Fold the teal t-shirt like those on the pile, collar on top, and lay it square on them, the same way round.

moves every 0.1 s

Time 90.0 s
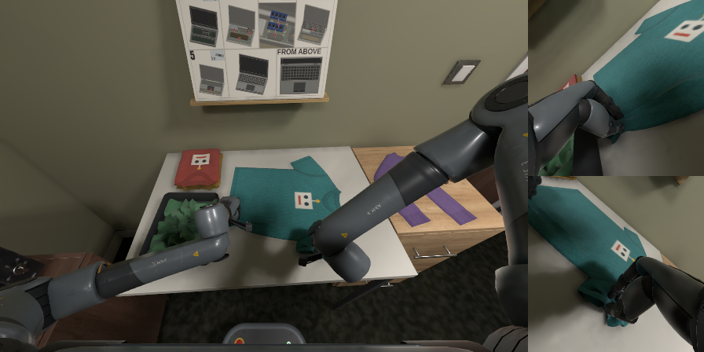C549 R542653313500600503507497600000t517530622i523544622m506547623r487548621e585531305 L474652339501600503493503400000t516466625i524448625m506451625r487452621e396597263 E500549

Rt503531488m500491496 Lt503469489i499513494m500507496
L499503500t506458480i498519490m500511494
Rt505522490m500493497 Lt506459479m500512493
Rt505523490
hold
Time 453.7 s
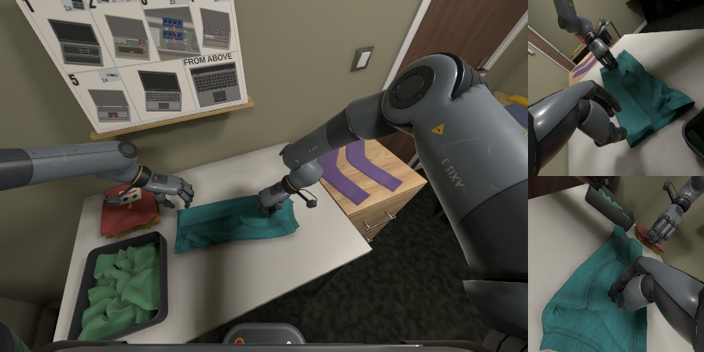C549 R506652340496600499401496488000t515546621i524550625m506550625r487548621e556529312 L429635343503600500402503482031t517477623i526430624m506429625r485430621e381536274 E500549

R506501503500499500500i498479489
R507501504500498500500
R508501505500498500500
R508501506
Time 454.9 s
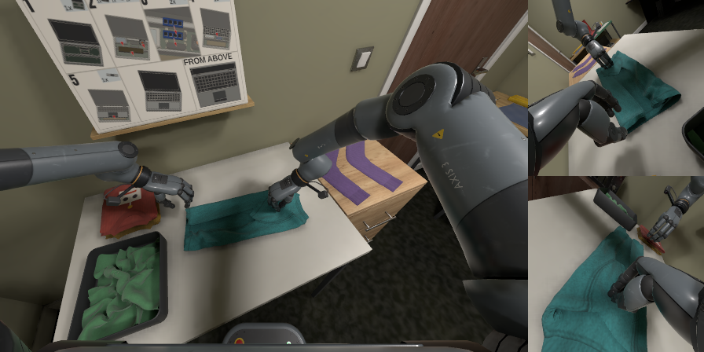C549 R515652346495600499402495480000t514546621i524549624m506550625r487548621e559532312 L429635343503600501402503482031t517477623i526430624m506429625r485430621e381536274 E500549

R506501504500499500500
R505501503500499500500
hold
hold
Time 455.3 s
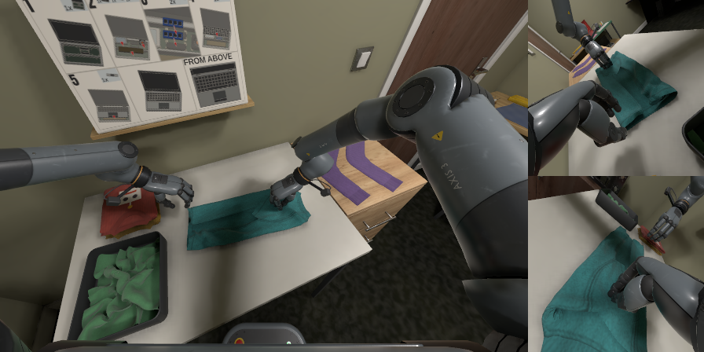C549 R516652348495600499403495478000t514546621i524549624m506550625r487548621e559533312 L429635343503600500402503482031t517477623i526430624m506429625r485430621e381536274 E500549

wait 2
R502501501 Lt500502500i500498500m500498499r500498500
R504501501
R506501502 Lm500499500
R507501502
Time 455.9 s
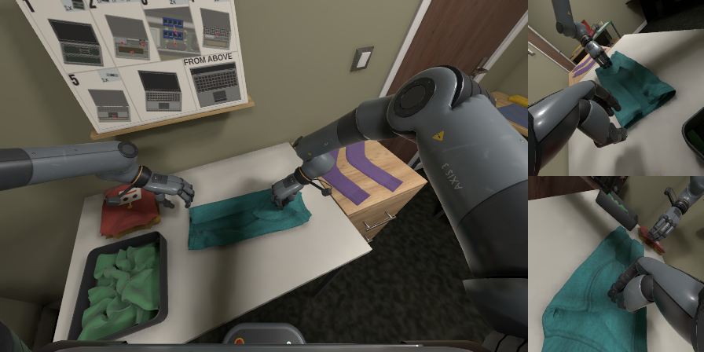C549 R517652348495600499402495478000t514546621i524549624m506550625r487548621e560533312 L429635343503600500402503482034t517478623i526428624m506428624r485428621e381536274 E500549

R508501502
R508501502
R507501502
R505500502
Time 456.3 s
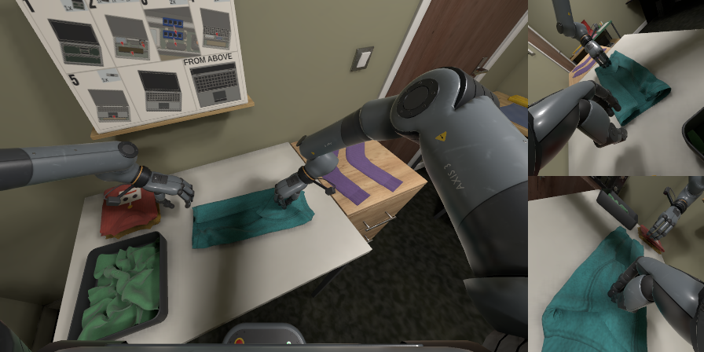C549 R520652349495600499402495478000t514546621i524549624m506550625r487548621e561533312 L429635343503600500402503482034t517478623i526428624m506428625r485428621e381536274 E500549

R503497501
R501492500
R500489500500501501500
R500489499
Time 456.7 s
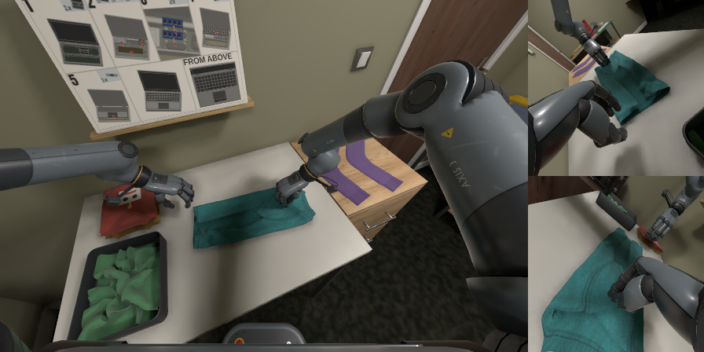C549 R521649349495600499402495479000t514546621i524549624m506550625r487548621e562531311 L429635342503600500402503482034t517478623i526428624m506428625r485428621e381536274 E500549

R500489499500501501500
R499490498499501501500
R499493499
Rt506521490i499486493m500493495r500504500
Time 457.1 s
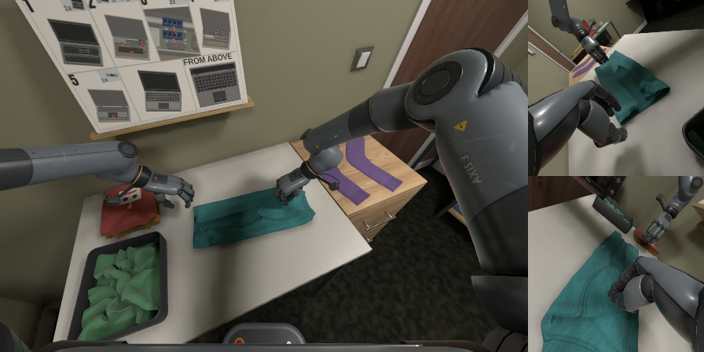C549 R521645349494600499402494480000t514546621i524549624m506550625r487548621e563528311 L429635342503600500402503482034t517478623i526428624m506428625r485428621e380536274 E500549

hold
Rt505518492i499488494m500493496
Rt504514493i499489495m500494497
R500499500t503510495i499492496m500496498r500501500
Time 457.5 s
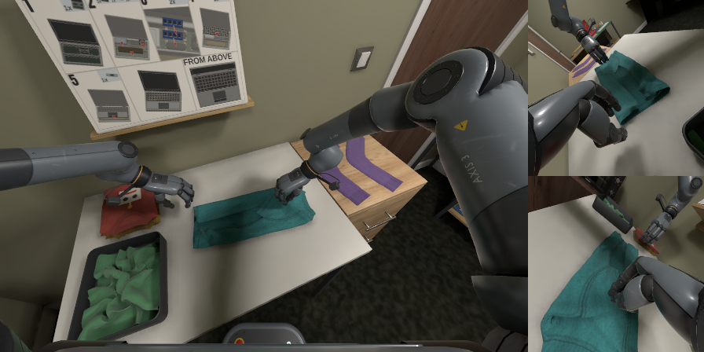C549 R521645349494600499402494480000t515546621i524551625m506552625r487552621e563528311 L429635342503600500402503482034t517478623i526428624m506428625r485428621e380536274 E500549

R500495499500501501500t502499498i500502500m500504500r499507500
R499492498t501483501i501514502m500513501r499514500
R497492497500501501500t500475502i502521502m500523503r499515500
R494492496i502518501m500516500
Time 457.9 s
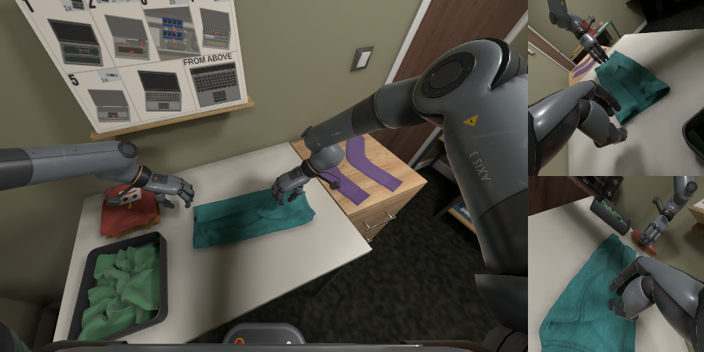C549 R520642348492600499402492482024t516528622i525567627m506569627r486566621e564525310 L429635342503600500402503482034t517478623i526428624m506428625r485428621e380536274 E500549

R490492494500500501500t500488501i501510499m500509499r499509500
R486492492m500502498
R481492489i500501499
R477492488500499501500r500501500 L500500500500499500500
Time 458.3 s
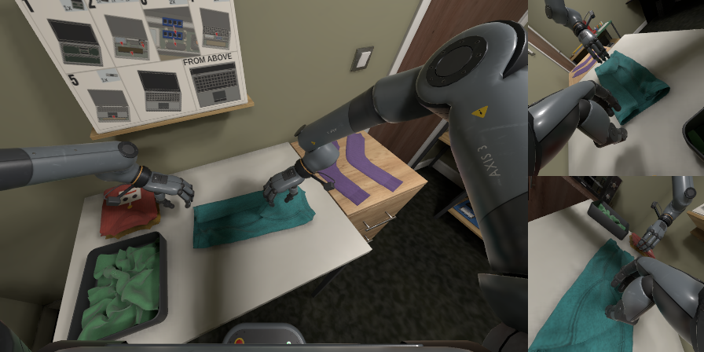C549 R513638344491600499402491481037t516520623i526573625m506573625r485573621e562521309 L429635342503600500402503482034t517478623i526428624m506428625r485428621e380536274 E500549

R474493486 L501501500500499499500
R472493485t501501501i500499500m500499500
R470494484 L501501500500499499500
R468494484500500501500 L502501501
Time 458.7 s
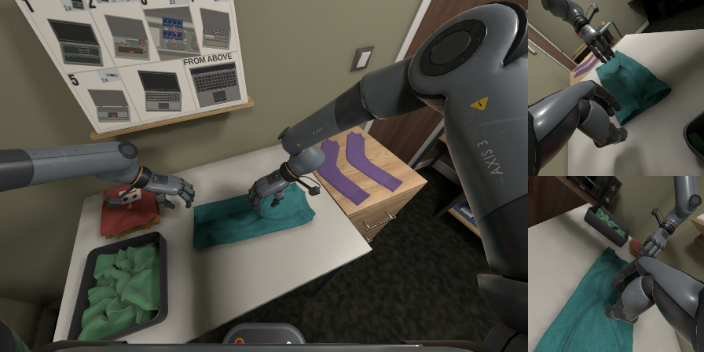C549 R500636338491600499402491481035t516521624i526572625m506572625r485573621e557518308 L429635343505600500402505480034t517478623i526428624m506428625r485428621e380536274 E500549

R467495484 L502501501501499499500
R468495485499499501500 L503501501
R470497486 L503502500
R471498487500500501500 L503502501500499499500
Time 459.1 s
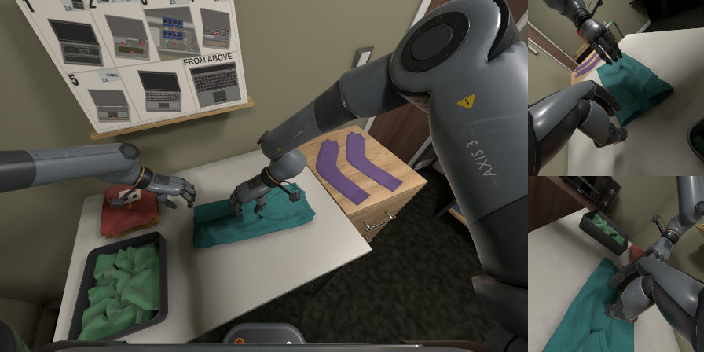C549 R488634332490599498403490480035t517521624i526572625m506572625r485573621e550516308 L430636343505600501402506480034t517478623i526428624m506428625r485428621e381537274 E500549

R474499489 L503502501
R476499490500500501500 L504502501
R477500490 L504502501
R478501490501499501500 L504502501500499499500
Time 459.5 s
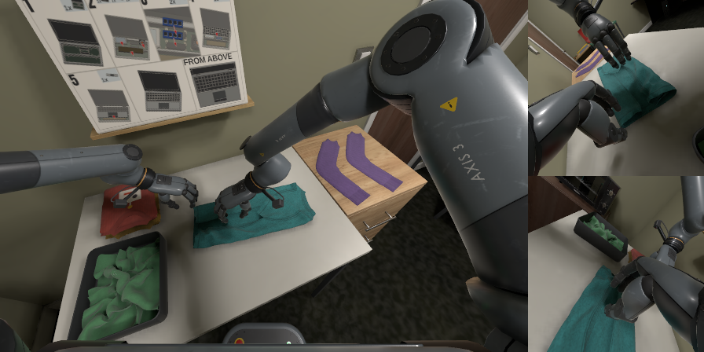C549 R476634327489599498403489480035t517521624i526572625m506572625r485573621e544517307 L432637344506600501403507479034t517478623i526428624m506428625r485428621e381537275 E500549

R479502491 L504502501
R478502491500500501500 L504503501
R479502492500500501500 L504503501500499500500
R480503491 L504503501500499499500
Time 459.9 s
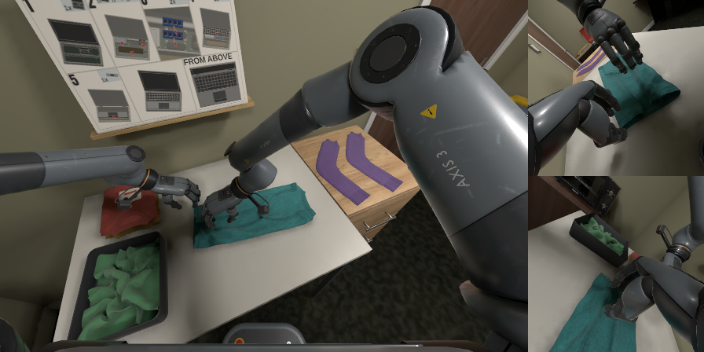C549 R467635324488599498403488479035t517521624i526572625m506572625r485573621e539518307 L434638344507600501403507477034t517478623i526428624m506428625r485428621e381538276 E500549

R480504492501500501500 L505502501
R480504493 L505502501
R481504492501500501500 L505502501501499500500
R482504493 L504503501501499499500
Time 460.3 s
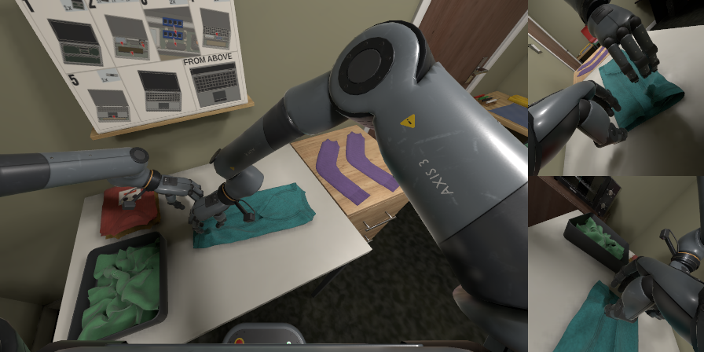C549 R458637320487599500403487479035t517521624i526572625m506572625r485573621e533521306 L436639345508600502403508476034t517478623i526428624m506428625r485428621e382539277 E500549

R483505494500500501500 L504503501
R484506494500499501500 L504502501
R484506495 L504502501500499500500
R485506494501500501500 L504502501
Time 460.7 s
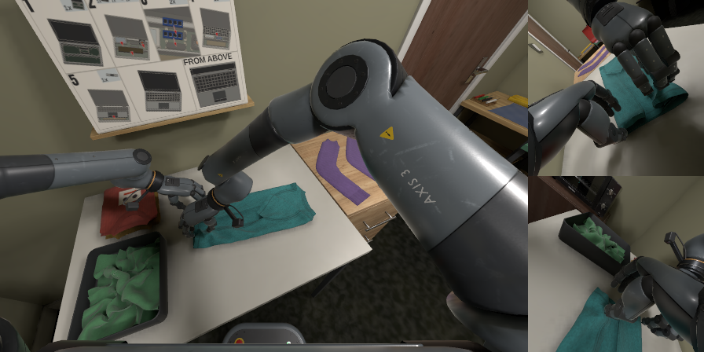C549 R452639318486599500403486478035t517521624i526572625m506572625r485573621e528524306 L437640345509600502403509476034t517478623i526428624m506428625r485428621e382540278 E500549

R486506494 L504502501500500499500
R489505496500500501500 L504502501
R494502498
hold
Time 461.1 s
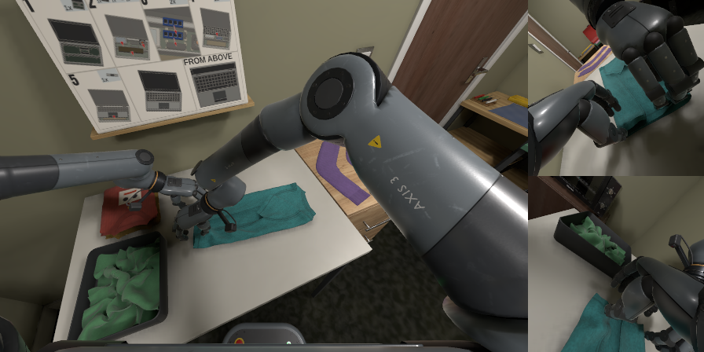C549 R447641317485599500403485479035t517521624i526572625m506572625r485573621e525527305 L439641346510599502404510476034t517478623i526428624m506428625r485428621e383541279 E500549

R500500500
hold
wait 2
Re507503504
R501500500e510504505 L500500500
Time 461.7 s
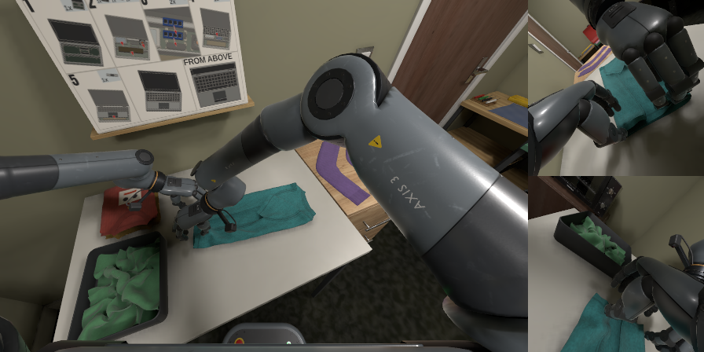C549 R447641317485599500403485478035t517521624i526572625m506572625r485573621e526528306 L439641346510599502404510476034t517478623i526428624m506428625r485428621e383541279 E500549

Re509503504
R500502500 L500502500
R499504499501500499500 L500504500
R499507499501500498500 L500507500
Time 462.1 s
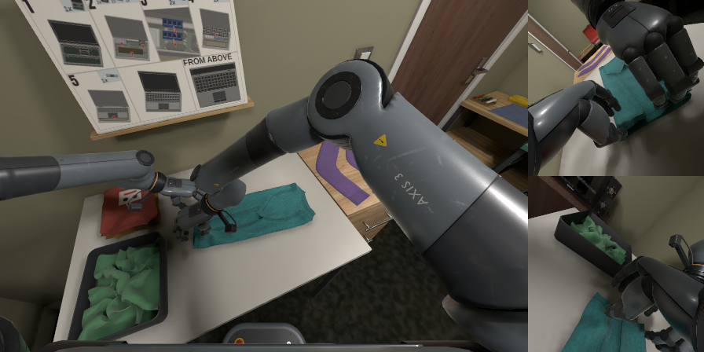C549 R446642317485599501403486478035t517521624i526572625m506572625r485573621e527530307 L439643346510599502404510475034t517478623i526428624m506428625r485428621e383542279 E500549

R499508500501500497500 L500508500
R500509499500500497500 L501509500500499501500
R500509499500500497500 L501509500
R500510499501500497500 L500509501e503504506
